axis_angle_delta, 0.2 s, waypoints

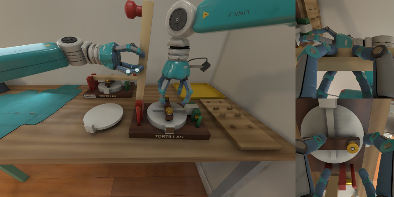R 481 14 148, 0 0 -100, -84 54 1, 80, tips 0 -47 123, 46 0 123, 0 46 123, -46 0 123. L 489 128 264, 22 -97 -12, 71 8 70, 37, tips 0 25 122, 25 0 122, 0 -25 122, -25 0 122. Base. Head 14 31. Camera 163 22 327, 83 21 -52, 25 -97 0

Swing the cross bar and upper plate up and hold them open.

right position: 2.7 1.4 -0.8; rotation: 0.10 -0.89 -0.44 0.4; thumb: 0.0 0.0 0.0; index: 0.0 0.0 0.0; middle: 0.0 0.0 0.0; ring: 0.0 0.0 0.0
left position: 0.0 0.0 0.1; rotation: 0.83 0.47 -0.29 0.2; gripper: 2.2; thumb: 0.0 -1.5 -0.6; index: -2.2 0.0 -1.0; middle: 0.0 2.3 -1.0; ring: 2.3 0.0 -1.0
base: 0.0 0.0 0.0
